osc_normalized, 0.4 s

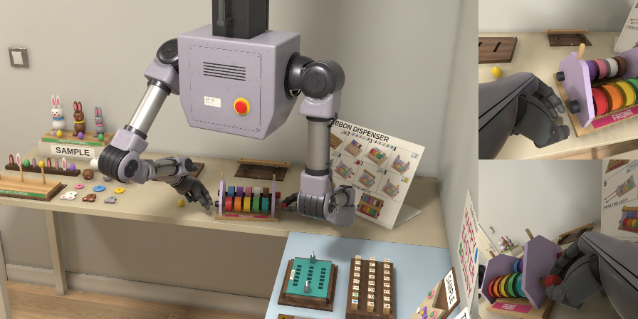R 324 -22 847, -28 89 -35, 91 37 21, 15, tips 15 28 124, 21 58 126, 5 58 126, -12 43 55, -28 40 51. L 206 229 846, 8 -59 -81, -92 -36 17, 20, tips 15 -29 124, 22 -65 126, 5 -64 125, -11 -40 66, -27 -38 59. Base. Camera -1440 -724 1849, 82 41 -40, 45 -89 0

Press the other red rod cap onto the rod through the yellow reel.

[0.005, 0.048, -0.008, 0.105, 0.052, -0.079, 0.99, 0.000, 0.000, 0.000, 0.000, 0.000, 0.000, 0.000, 0.000, 0.000, 0.000, 0.000, 0.000, 0.000, 0.000, 0.000, 0.018, -0.032, 0.000, 0.000, 0.000, 0.028, 0.59, 0.000, 0.000, 0.000, 0.000, 0.000, 0.000, 0.000, 0.000, 0.000, 0.000, 0.000, 0.000, 0.000, 0.000, 0.000, 0.000, 0.000, 0.000]
